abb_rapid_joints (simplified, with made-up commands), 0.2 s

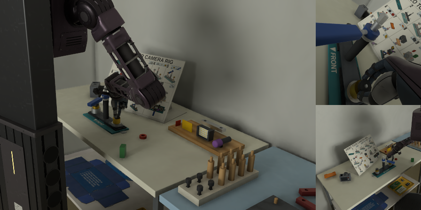R joints 17 34 -71 115 0 -62 49, 333 -10 67, -1 1 -100, 87 49 0, 21, tips 13 22 104, 21 56 106, 6 56 106, -8 35 48, -18 33 44. Torso joints 763. Base. Camera -731 -972 636, 77 54 -34, 58 -81 3
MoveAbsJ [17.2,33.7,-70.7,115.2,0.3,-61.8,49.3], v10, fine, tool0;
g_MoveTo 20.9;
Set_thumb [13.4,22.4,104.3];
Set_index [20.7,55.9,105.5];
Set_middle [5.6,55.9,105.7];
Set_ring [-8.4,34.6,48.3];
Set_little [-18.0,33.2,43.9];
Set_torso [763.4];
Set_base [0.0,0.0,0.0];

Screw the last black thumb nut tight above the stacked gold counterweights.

MoveAbsJ [16.6,33.1,-70.3,115.5,-0.9,-63.6,50.2], v20, fine, tool0;
g_MoveTo 22.7;
Set_thumb [11.4,19.4,104.3];
Set_index [20.7,56.9,105.5];
Set_middle [5.6,57.9,105.7];
Set_ring [-8.4,33.9,49.0];
Set_little [-18.0,33.2,45.1];
Set_base [0.0,-0.1,0.0];
